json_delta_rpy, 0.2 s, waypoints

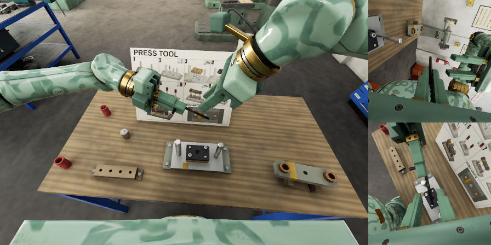R 367 -53 304, 18 47 -87, 94 -35 0, 27. L 380 9 264, -34 -90 -26, -9 -25 96, 5. Base. Head 0 54. Camera 123 0 553, 59 0 -81, 0 -100 0

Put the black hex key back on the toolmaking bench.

{"right": {"position": {"x": 0.6, "y": 4.0, "z": -5.4}, "rotation": {"roll": 0.0, "pitch": 0.0, "yaw": 0.5}}, "left": {"position": {"x": -0.2, "y": -0.2, "z": 0.0}, "rotation": {"roll": 0.1, "pitch": -0.1, "yaw": -0.1}, "grip": 0.00}, "base": {"forward": 0.0, "left": -0.1, "turn_left": 0.0}}
